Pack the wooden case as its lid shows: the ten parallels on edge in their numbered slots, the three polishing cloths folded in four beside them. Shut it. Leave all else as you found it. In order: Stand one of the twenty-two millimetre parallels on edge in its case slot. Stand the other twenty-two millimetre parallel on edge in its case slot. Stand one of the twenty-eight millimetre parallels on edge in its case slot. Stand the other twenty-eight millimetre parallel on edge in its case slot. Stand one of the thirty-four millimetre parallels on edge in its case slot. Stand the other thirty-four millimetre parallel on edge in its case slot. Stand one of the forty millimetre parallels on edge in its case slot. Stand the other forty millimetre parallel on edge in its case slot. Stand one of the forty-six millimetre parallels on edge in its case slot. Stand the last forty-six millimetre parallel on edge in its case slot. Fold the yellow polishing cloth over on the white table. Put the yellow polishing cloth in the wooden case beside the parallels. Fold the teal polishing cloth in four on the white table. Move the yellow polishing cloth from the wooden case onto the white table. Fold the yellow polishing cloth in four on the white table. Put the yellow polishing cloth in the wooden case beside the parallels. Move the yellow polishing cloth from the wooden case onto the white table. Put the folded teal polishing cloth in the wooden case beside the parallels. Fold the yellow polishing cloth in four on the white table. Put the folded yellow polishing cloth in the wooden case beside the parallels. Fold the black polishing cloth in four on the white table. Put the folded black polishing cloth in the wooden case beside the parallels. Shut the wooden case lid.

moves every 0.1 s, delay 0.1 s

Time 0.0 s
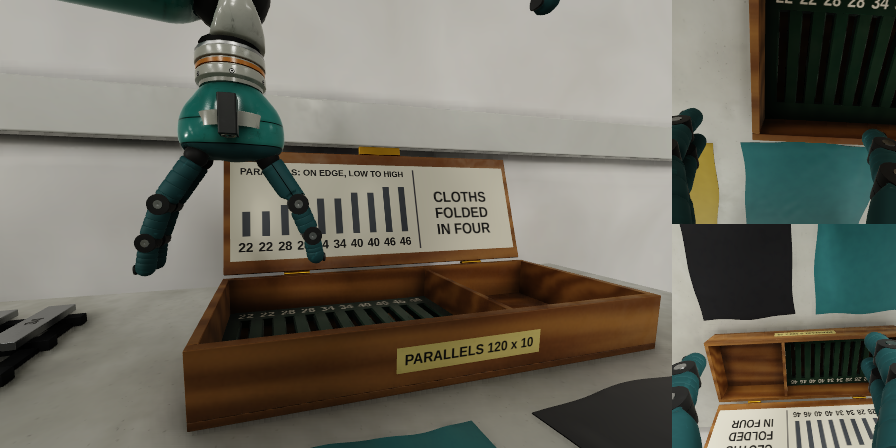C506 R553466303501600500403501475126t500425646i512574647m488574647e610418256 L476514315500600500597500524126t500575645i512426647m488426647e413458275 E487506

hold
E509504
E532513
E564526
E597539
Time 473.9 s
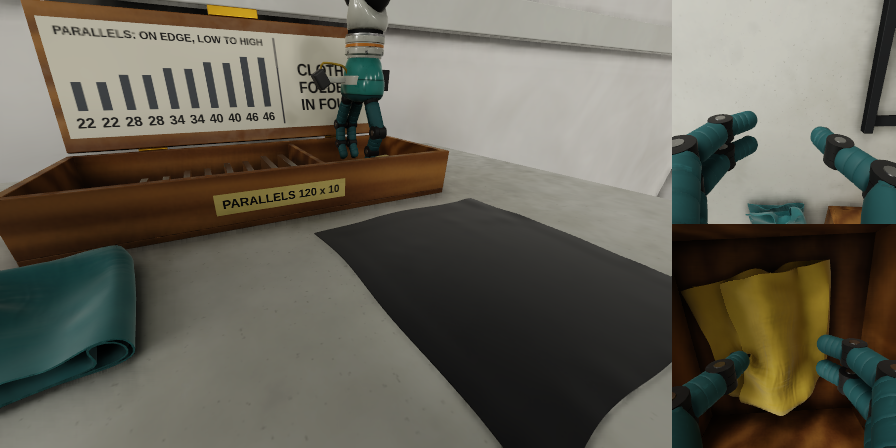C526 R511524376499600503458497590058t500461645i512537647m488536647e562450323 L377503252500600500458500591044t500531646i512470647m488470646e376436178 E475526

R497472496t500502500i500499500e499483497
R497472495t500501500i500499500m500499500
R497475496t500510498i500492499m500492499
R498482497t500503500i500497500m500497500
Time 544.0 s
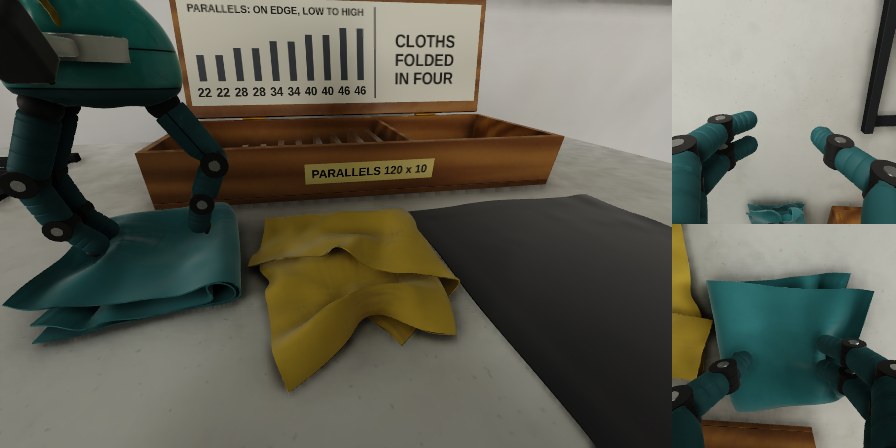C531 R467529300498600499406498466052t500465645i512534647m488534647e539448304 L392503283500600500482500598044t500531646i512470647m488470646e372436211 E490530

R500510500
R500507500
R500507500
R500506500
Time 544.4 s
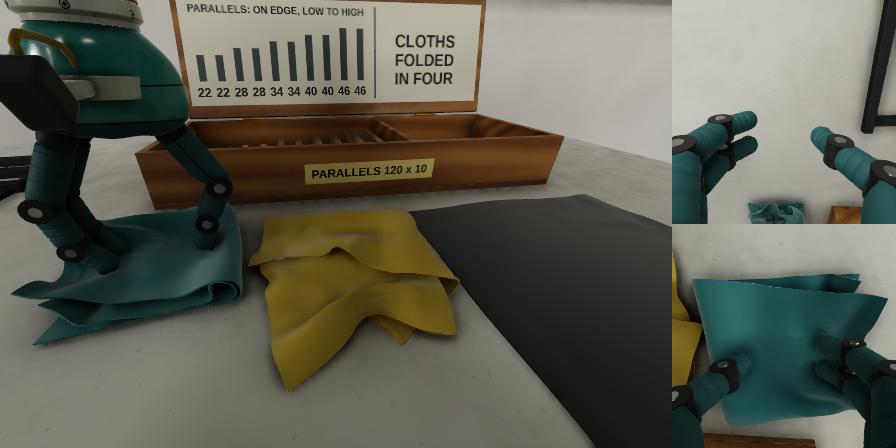C531 R467533301498600499406498466052t500465645i512534647m488534647e539451305 L392503283500600500482500598044t500531646i512470647m488470646e372436211 E490530

R500505500e498499500
R500503500
hold
R500502500
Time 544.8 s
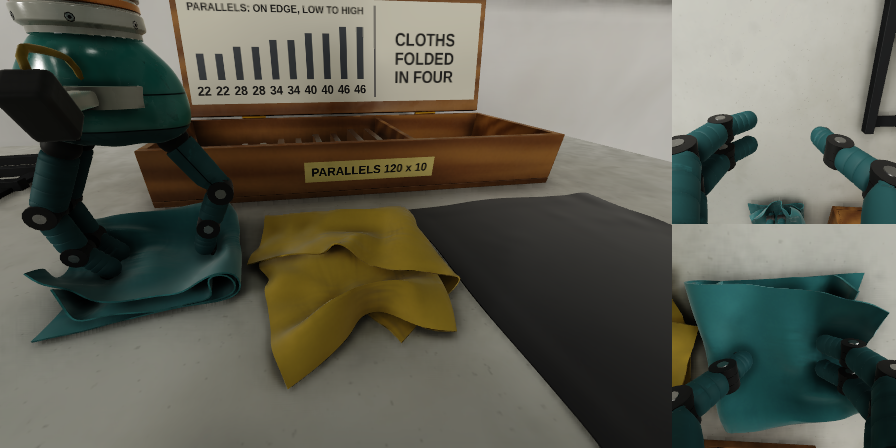C531 R467534301498600499406497466052t500465645i512534646m488534646e538451305 L392503283500600500482500598044t500531646i512470647m488470646e371436212 E490530

hold
hold
Rt500504500i500496500m500496500
Rt500505500i500495500m500495500
hold
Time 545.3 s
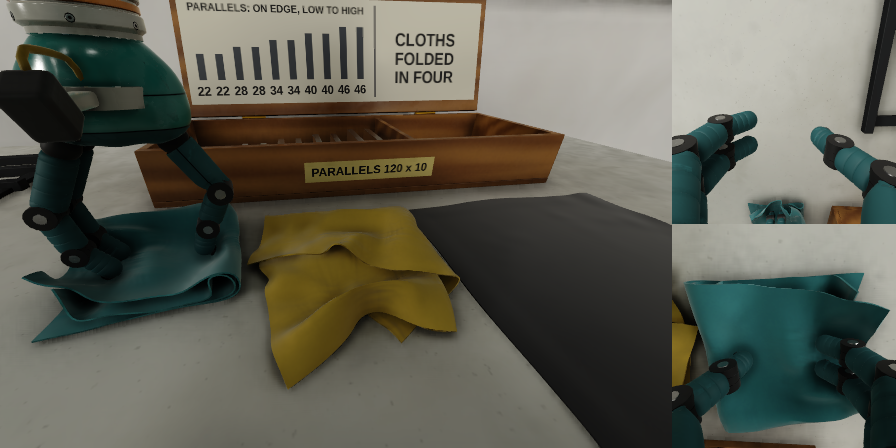C531 R467534301497600499406497466050t500466645i512533646m488533646e538451305 L392503283500600500482500598044t500531646i512470647m488470646e371436212 E490530

Rt500505500i500495500m500495500
Rt500505500i500495500m500495500
Rt500505500i500495500
Rt500505500i500495500m500495500
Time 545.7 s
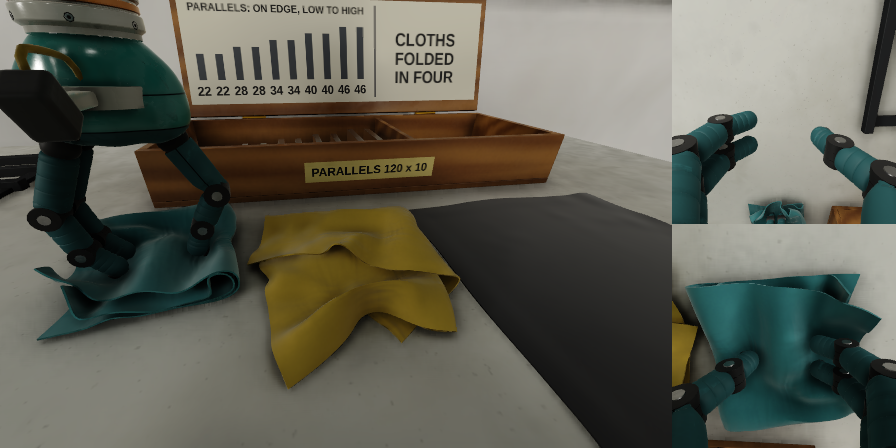C531 R467534301497600499406497466040t500471645i512528646m488529646e538451305 L392503283500600500482500598044t500531646i512470647m488470646e371436212 E490530

Rt500505500i500495500m500495500
Rt500505500i500495500
Rt500505500i500495500m500496500
Rt500505500i500495500m500496500
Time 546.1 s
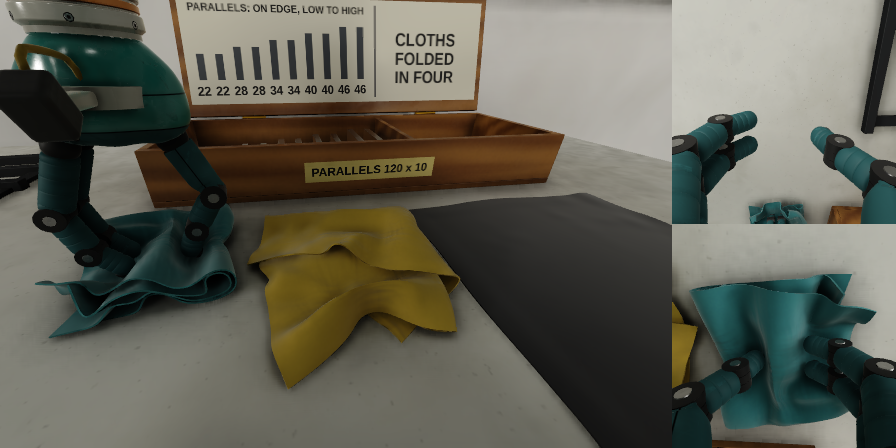C531 R467534301497600499406497466031t500476645i512523646m488524646e538451305 L392503283500600500482500598044t500531646i512470647m488470646e371436212 E490530

Rt500505500i500495500m500496500
Rt500505500i500495500m500496500
Rt500505500i500495500m500496500
Rt500505500i500495500m500496500
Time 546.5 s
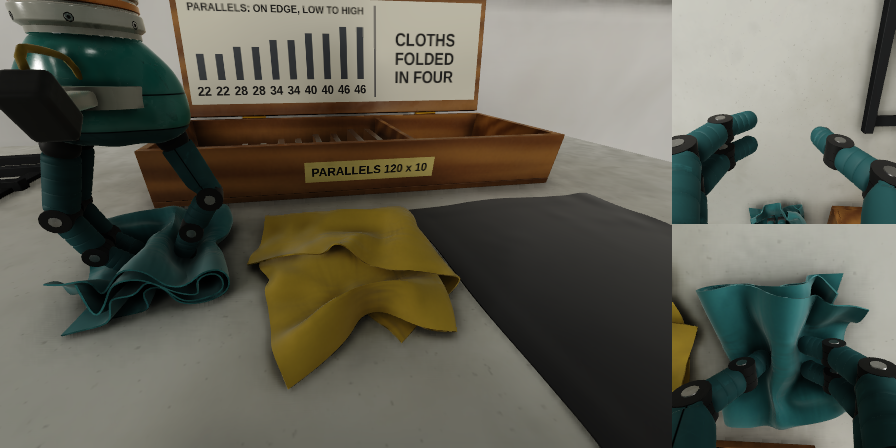C531 R467534301497600499406497466022t500481646i512519646m488521646e538451305 L392503283500600500482500598044t500531646i512470647m488470646e371436212 E490530

Rt500505500i500495500m500496501
Rt500506500i500495500m500496501
Rt500506500i500495500m500496500
Rt500506500i500495500m500494500
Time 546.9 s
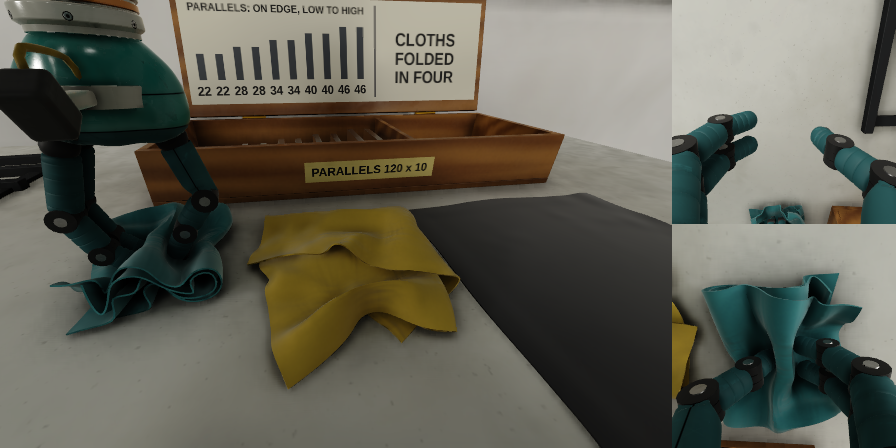C531 R466534301497600499406497466013t500486646i512514647m488518647e538451305 L392503283500600500482500598044t500531646i512470647m488470646e371436212 E490530

Rt500506500i500495500
Rt500506500i500494500m500495500
Rt500507499i500494499m500494499
Rt500502499i500493499m500494500
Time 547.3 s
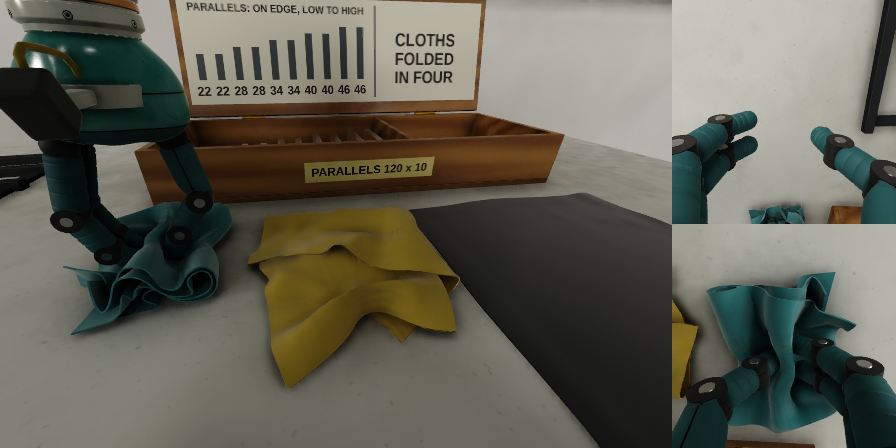C531 R467534301497600499406497466006t500490647i512512648m488514647e538451305 L392503283500600500482500598044t500531646i512470647m488470646e371436212 E490530

Ri500497499m500494500
Rm500494500
Rm500493499
Rm500493499
Rt500504499i500497499m500497499
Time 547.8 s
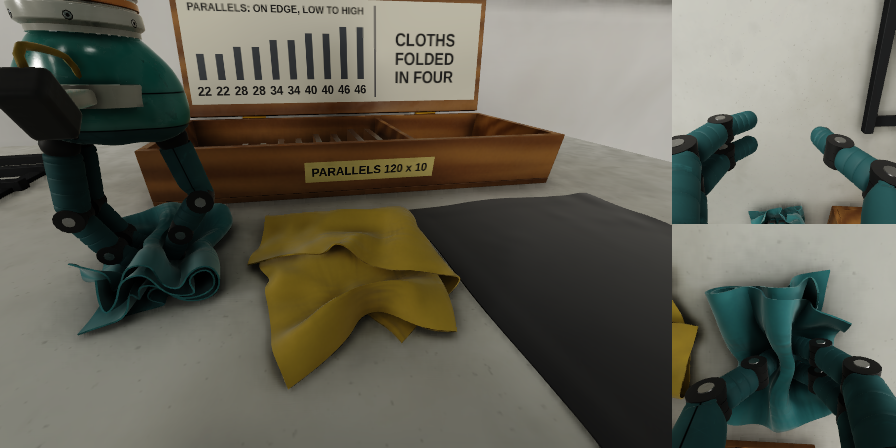C531 R466534301497600499406497466004t500489647i512510648m488509648e538451305 L392503283500600500482500598044t500531646i512470647m488470646e371436212 E490530

Rt500507497i500495498m500495498
Rt500511496i500492497m500493497
Rt500511495m500492496
Ri500492497
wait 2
Rt500511495i500491497m500492497
R500501500
R500499500
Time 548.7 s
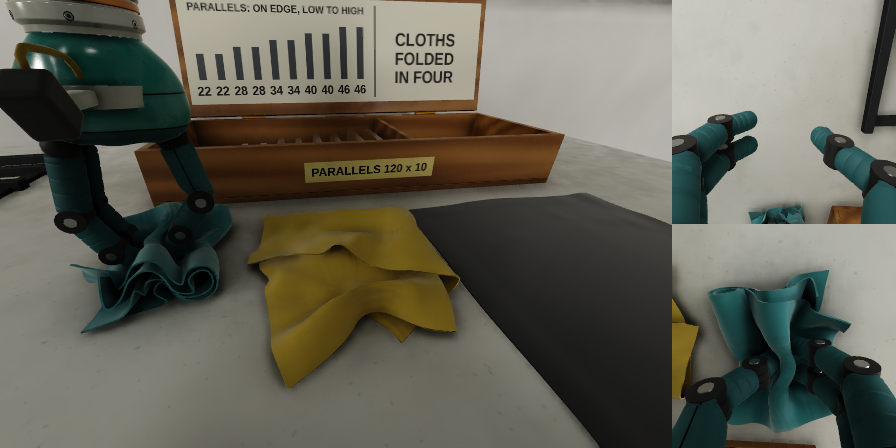C531 R467534301498600499406498466002t500490646i512510647m488509647e538451305 L392503283500600500482500598044t500531646i512470647m488470646e371436212 E490530

R500496500
R500493500
R500490500
R500488500m500491497
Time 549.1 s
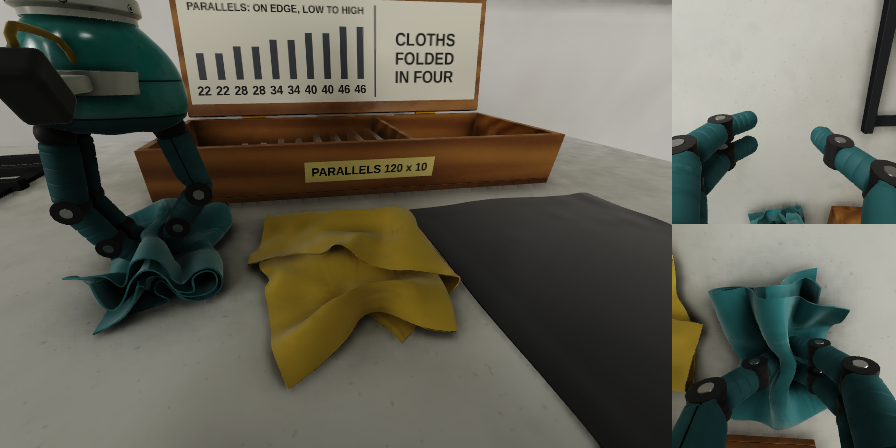C531 R467531301498600499406498466002t500490646i512509647m488509647e539450305 L392503283500600500482500598044t500531646i512470647m488470646e371436211 E490530

R500487500
R500486500
R500485500
R500484500
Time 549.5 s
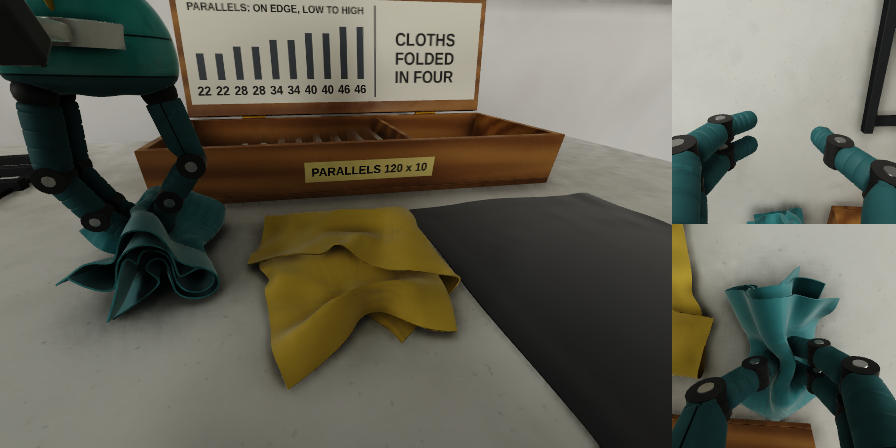C531 R467525301498600499406497466001t500490646i512509647m488508647e539447304 L392503283500600500482500598044t500531646i512470647m488470646e371436211 E490530

R500484500
R500485500
R500485500e501489497
R500487500
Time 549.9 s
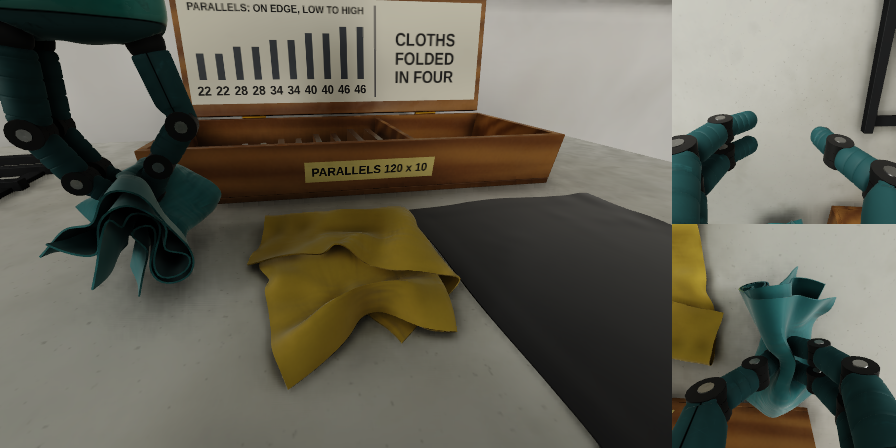C531 R467519301498600499406497466001t500490646i512509647m488508647e540444304 L392503283500600500482500598044t500531646i512470647m488470646e371436211 E490530

R500489500
R501494500
R500496500
R500499500
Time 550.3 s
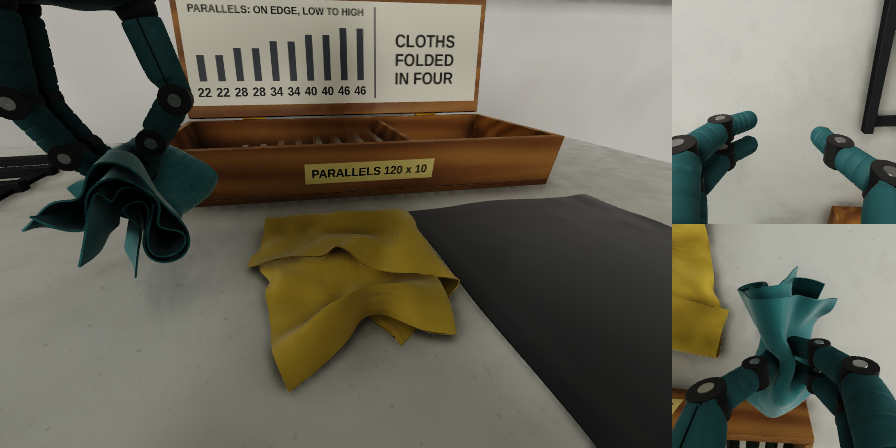C531 R467515301498600499406497466001t500490646i512509647m488508647e541441303 L392503283500600500482500598044t500531646i512470647m488470646e372436212 E490530

hold
hold
R500500500
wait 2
R501499501
R503497502
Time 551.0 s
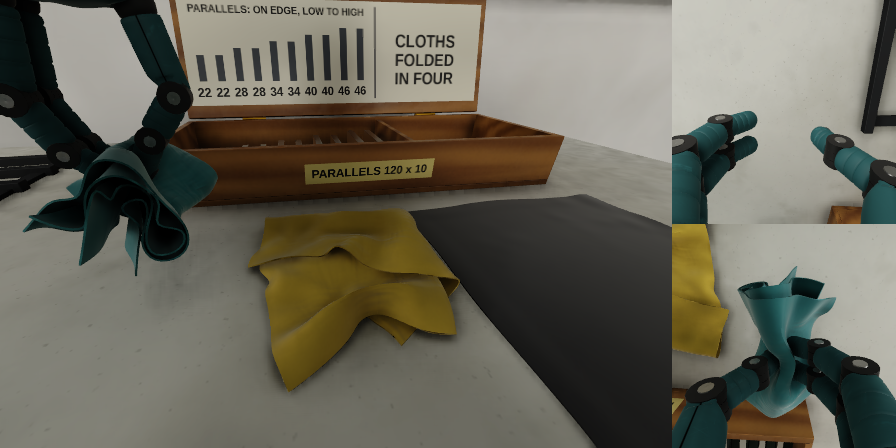C531 R467515301498600499406497466001t500490646i512509647m488508647e541441303 L392503283500600500482500598044t500531646i512470647m488470646e372436211 E490530

R506492503
R510487505500501500500
R513482508
R516480510500502500500
